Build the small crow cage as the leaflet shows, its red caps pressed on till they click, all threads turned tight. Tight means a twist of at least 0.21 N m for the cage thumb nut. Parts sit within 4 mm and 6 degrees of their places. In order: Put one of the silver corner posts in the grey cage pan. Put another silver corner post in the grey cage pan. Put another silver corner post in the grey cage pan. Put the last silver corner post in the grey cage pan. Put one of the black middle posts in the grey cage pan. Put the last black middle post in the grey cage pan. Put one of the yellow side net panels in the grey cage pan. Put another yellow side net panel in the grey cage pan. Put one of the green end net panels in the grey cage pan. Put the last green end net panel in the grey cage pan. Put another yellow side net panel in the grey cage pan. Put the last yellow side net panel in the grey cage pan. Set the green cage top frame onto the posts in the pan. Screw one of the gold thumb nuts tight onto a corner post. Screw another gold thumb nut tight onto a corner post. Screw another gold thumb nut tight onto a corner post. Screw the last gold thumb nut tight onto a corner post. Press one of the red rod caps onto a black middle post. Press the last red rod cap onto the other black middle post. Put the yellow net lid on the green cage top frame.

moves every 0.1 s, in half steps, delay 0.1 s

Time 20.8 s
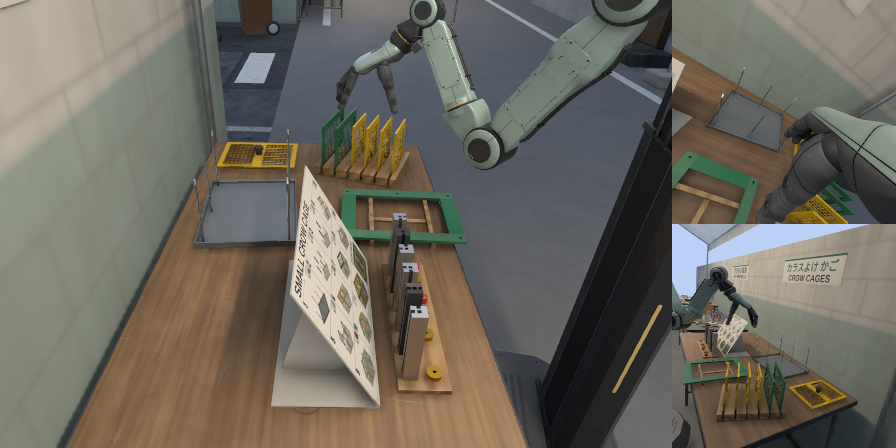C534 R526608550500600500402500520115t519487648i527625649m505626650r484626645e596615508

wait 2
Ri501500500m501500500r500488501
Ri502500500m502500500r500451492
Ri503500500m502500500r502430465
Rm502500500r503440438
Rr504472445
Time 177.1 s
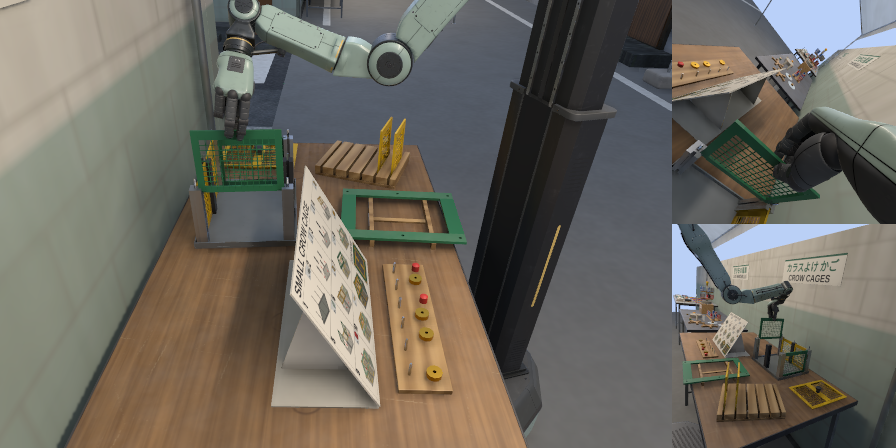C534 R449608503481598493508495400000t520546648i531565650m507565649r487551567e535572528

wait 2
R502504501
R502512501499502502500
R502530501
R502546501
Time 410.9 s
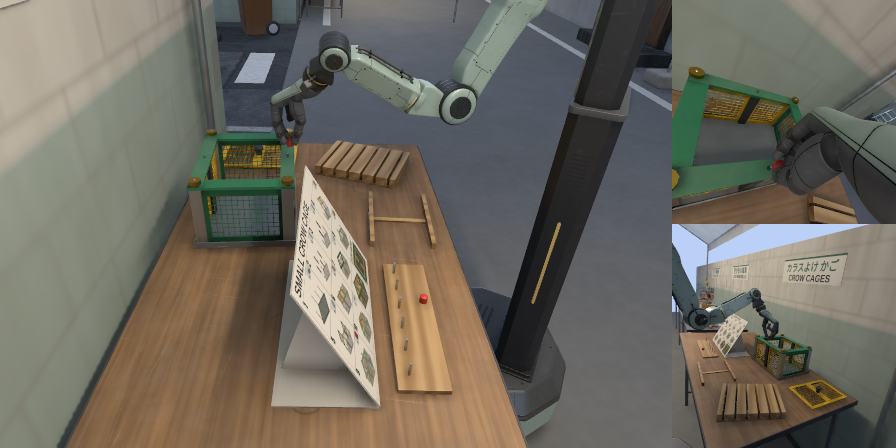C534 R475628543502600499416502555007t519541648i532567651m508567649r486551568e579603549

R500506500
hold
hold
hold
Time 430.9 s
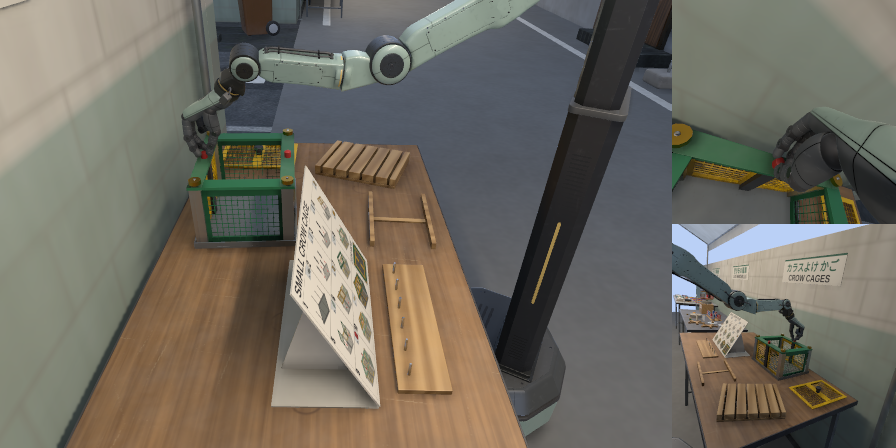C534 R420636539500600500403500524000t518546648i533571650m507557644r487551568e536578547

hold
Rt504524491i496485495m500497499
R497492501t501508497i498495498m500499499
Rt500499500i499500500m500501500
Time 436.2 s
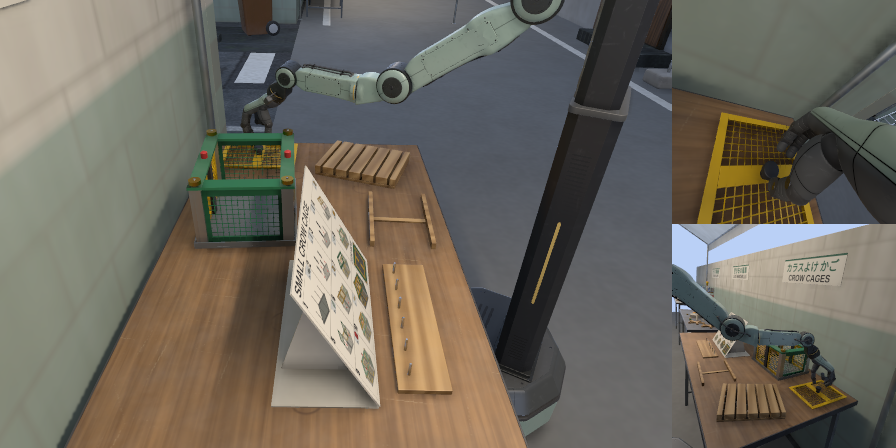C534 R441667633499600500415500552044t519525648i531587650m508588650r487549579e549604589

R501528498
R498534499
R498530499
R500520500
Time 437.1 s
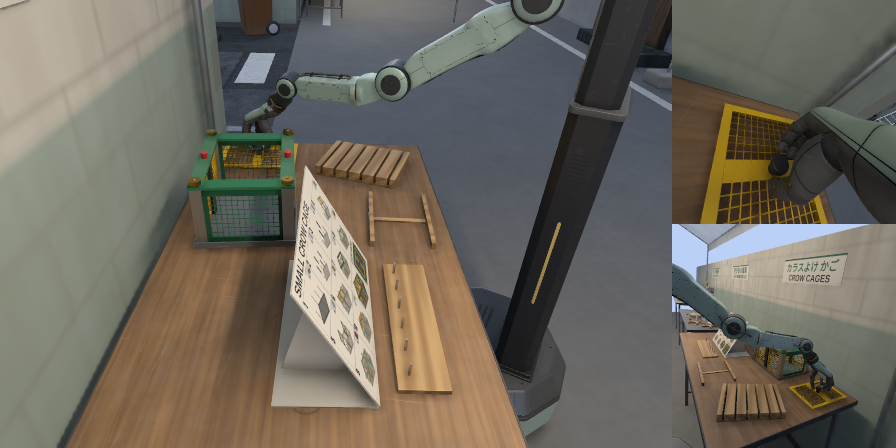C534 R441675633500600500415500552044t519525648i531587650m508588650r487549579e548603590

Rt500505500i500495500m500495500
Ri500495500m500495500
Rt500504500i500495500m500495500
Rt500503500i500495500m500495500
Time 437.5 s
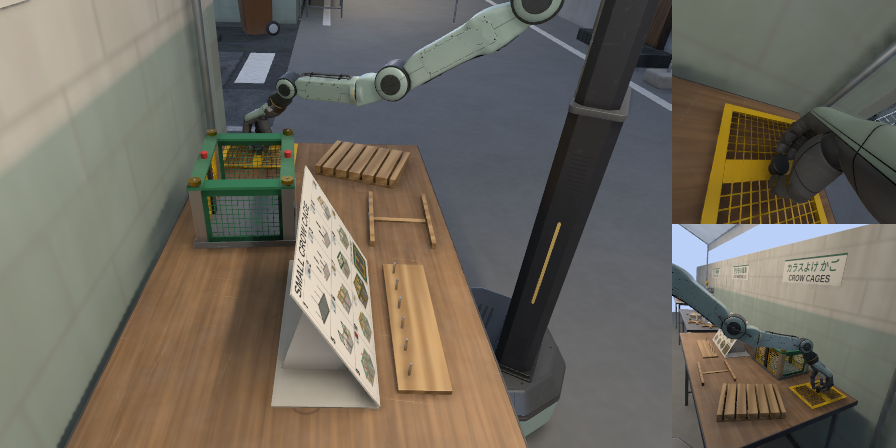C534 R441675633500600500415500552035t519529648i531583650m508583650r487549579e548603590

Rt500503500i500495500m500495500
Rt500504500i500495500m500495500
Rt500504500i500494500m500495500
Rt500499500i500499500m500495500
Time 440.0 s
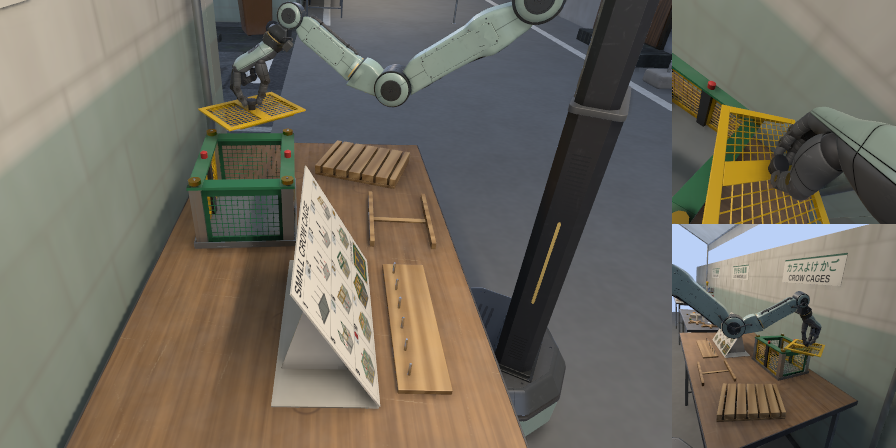C534 R443622594499600501401499486021t519534648i531575650m508573649r487551567e546604582

R507500385498442499500
R508500386498442499500
R507498385498440499500
R507498385498442499500
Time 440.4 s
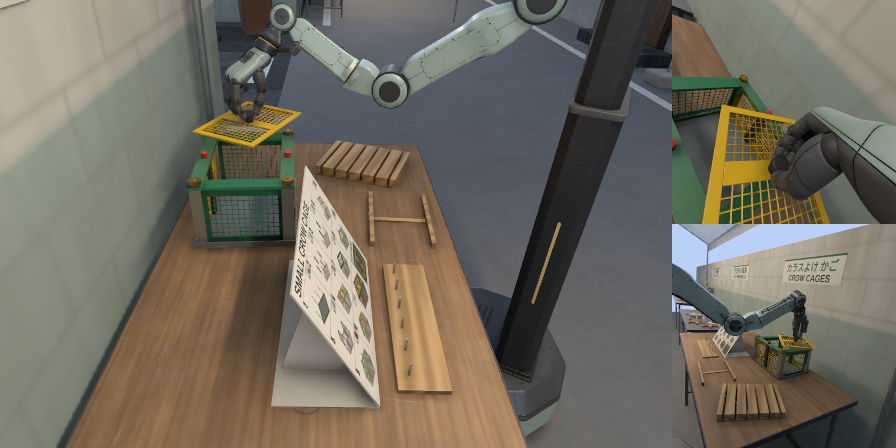C534 R445622569500600501417500445021t519534648i531575650m508573649r487551567e543602575

R508500391498444499500
R506508410498454499500
R504514433498466499500
R503520461498480499500
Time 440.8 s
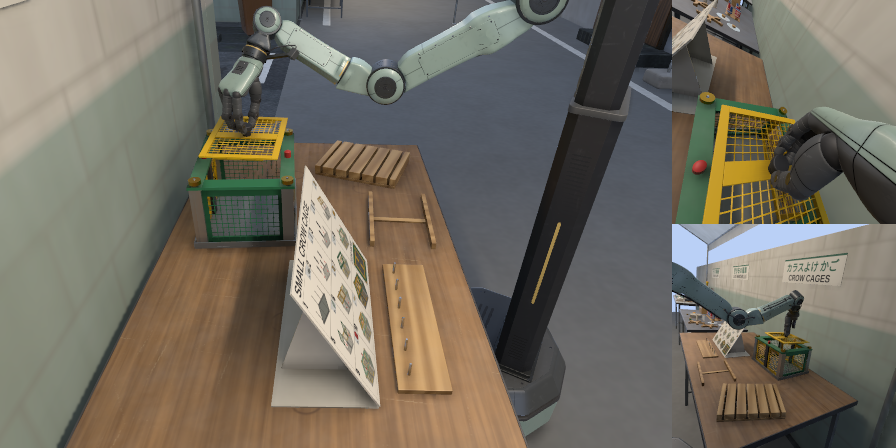C534 R446622546500600501445500416021t519534648i531575650m508573649r487551567e538597567

R501522485498490499500
R500520496
R501512498499500502500
hold
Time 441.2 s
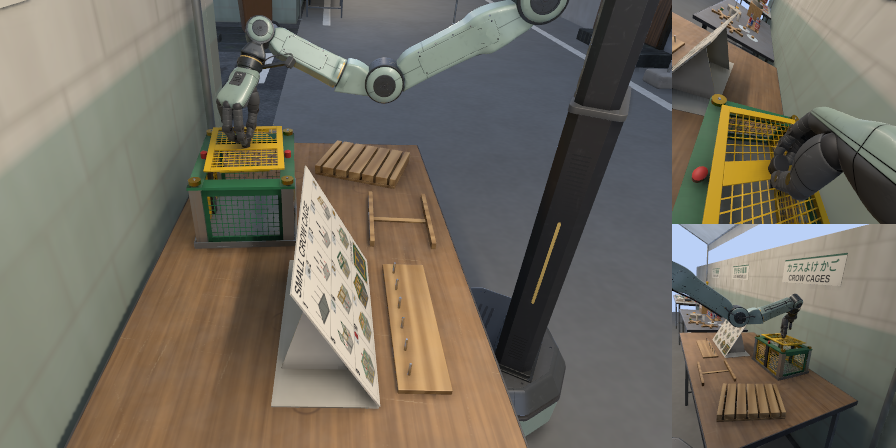C534 R446627541501600500454500411021t519534648i531575650m508573649r487551567e537596565

hold
hold
hold
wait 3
R497502501498504499500
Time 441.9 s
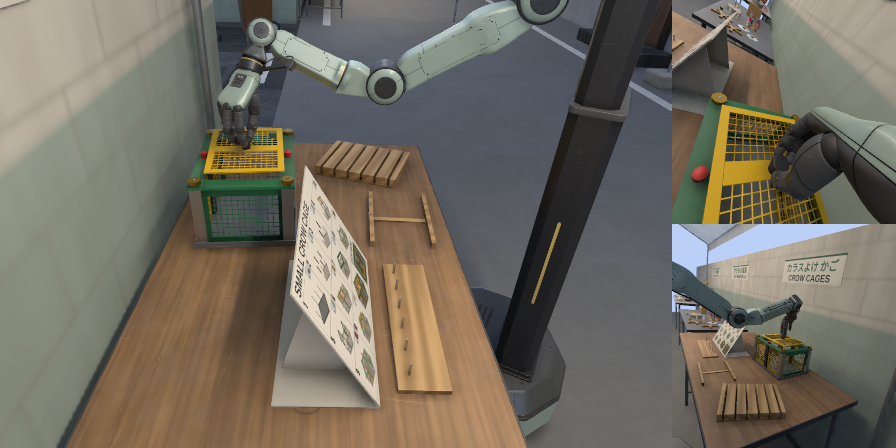C534 R447628541500600500454500411021t519534648i531575650m508573649r487551567e538597565

R496504500496508498500
R497506501496506498500
R500508500t505529490i497482493m500489495r500501500
R500510500
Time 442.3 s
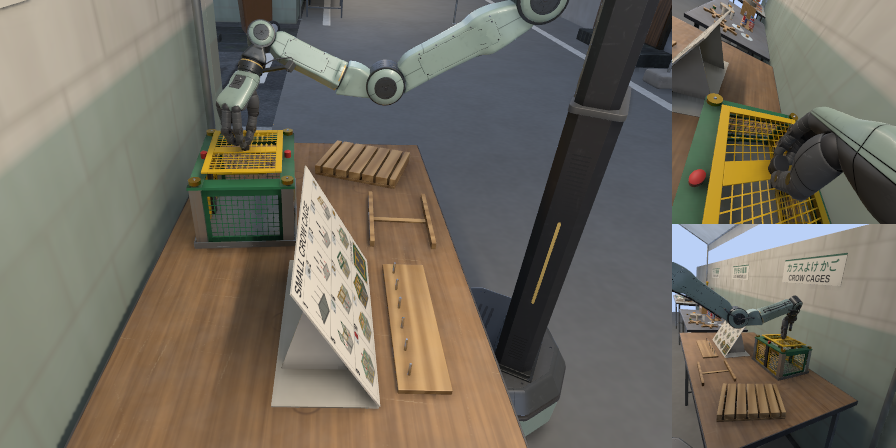C534 R446629541501600498451498413021t519534648i531575650m508573649r487551567e538597566

R500508500
R500508500
R500510500
R500512500
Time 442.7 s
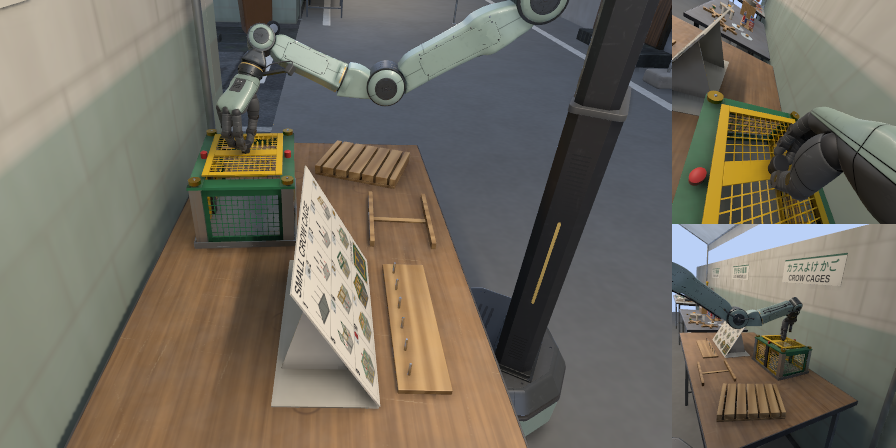C534 R446631541501600498451498413021t519534648i532575650m508573649r487552567e539598566

R500510500
R503506499
hold
hold
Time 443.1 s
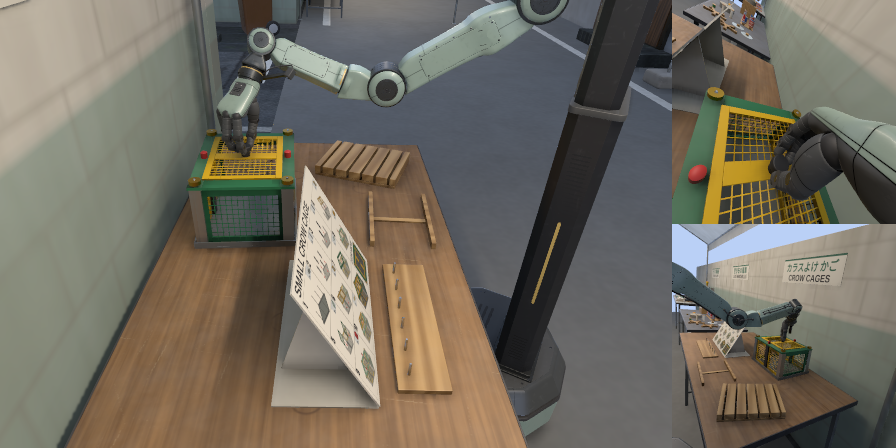C534 R446633541501600498451498413021t519534648i532575650m508573649r487552567e539598565

R500500500
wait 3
Rt502515496i498491497m500495498
R500498500t501500500i500499500m500499500
Rt500499500i500501500m500501500
hold
Rt500500499i500501500m500501500
R502498501i500501500m500501500
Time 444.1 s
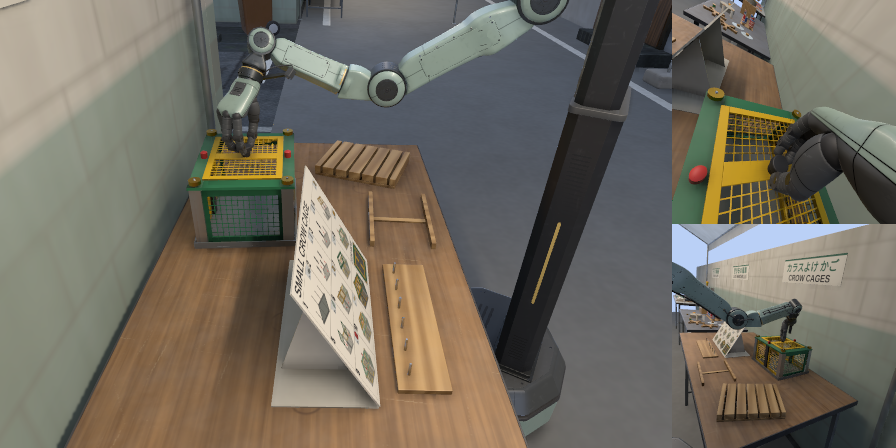C534 R446633541501600498451498413025t520532649i532577650m508575650r487552567e539598565

R500488500t500496500i500505500m500505500r500500501
R500472500t500492500i499509499m500512499r500498505
R500442500t500490501i499511500m500513500r500499506
R500416500t500490500i499511500m500512500r500499506
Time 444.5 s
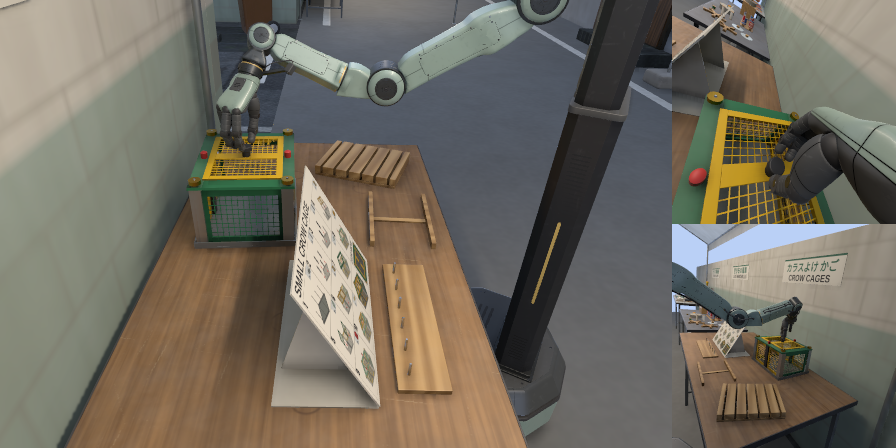C534 R446629541501600498451498413038t519526648i532583650m508583649r487551570e538597565

R500400500t500490500i499510500m500510501r500499506
R500400500t500494500r500498505
R500422500t500498500r500498504
R500452500
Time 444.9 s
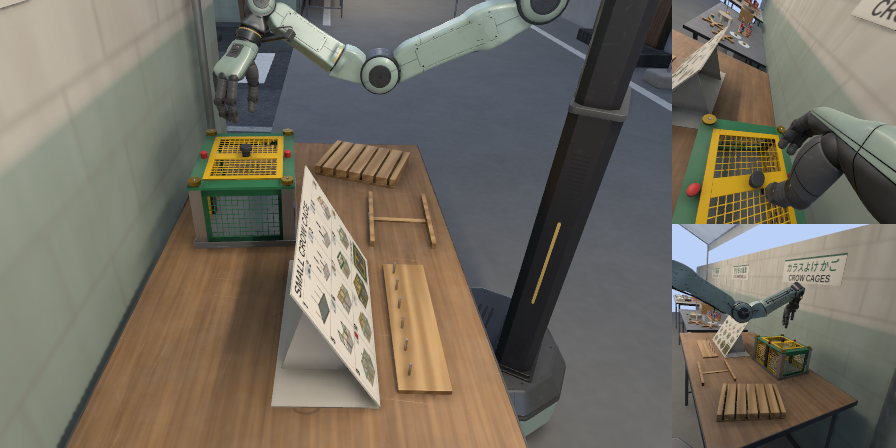C534 R446608541500600498451498413060t519516649i531595650m509595650r487549578e534590566

R500478500
Rr500500501
hold
hold
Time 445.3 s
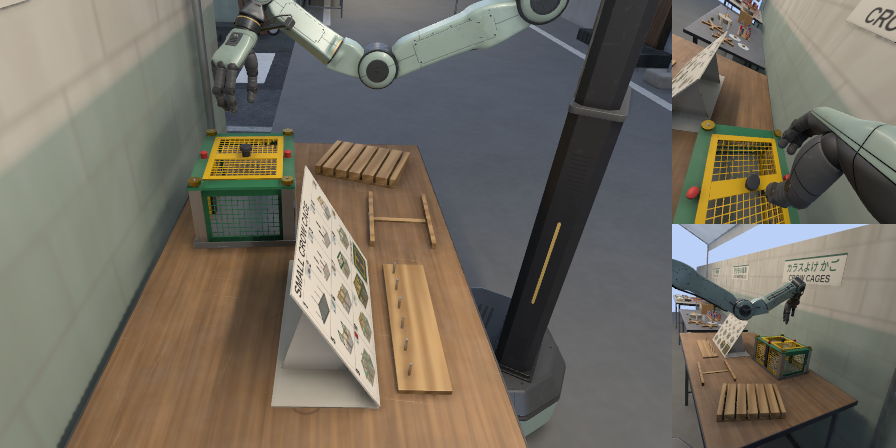C534 R446603541501600498451498413059t519517648i531595650m509595650r487548579e532586566

hold
hold
hold
hold
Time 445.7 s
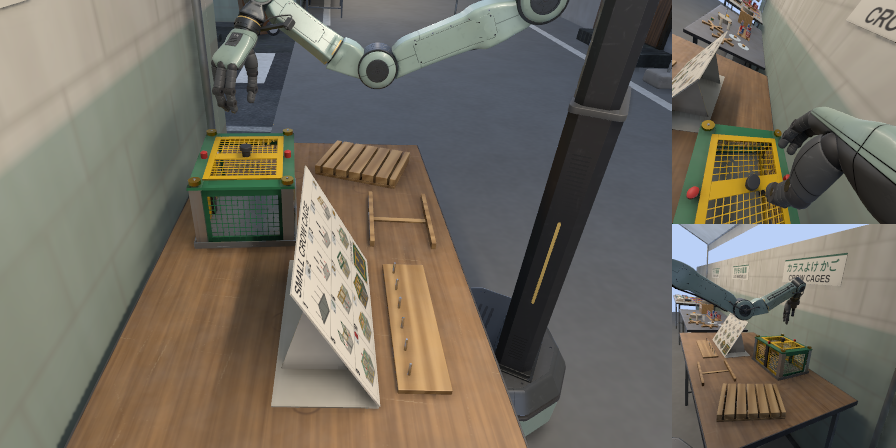C534 R446603541501600498451498413059t519517648i531595650m509595650r487548580e532586566

hold
hold
hold
hold
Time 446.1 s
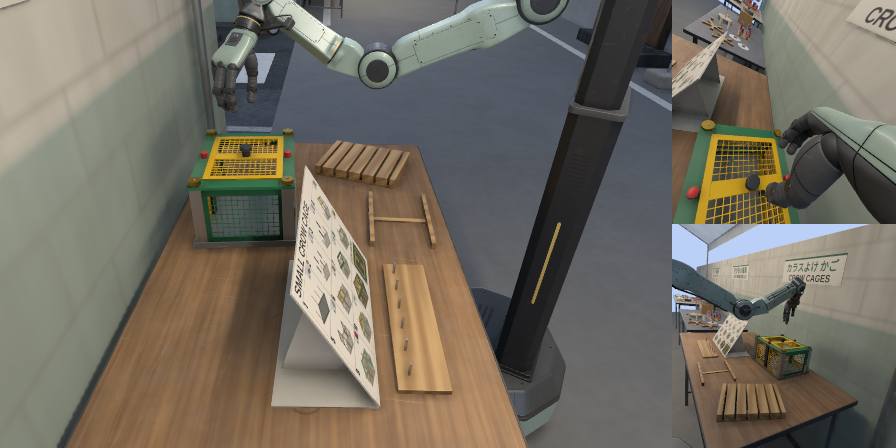C534 R446603541501600498451498413059t519517648i531595650m509595650r487548580e532586566

done
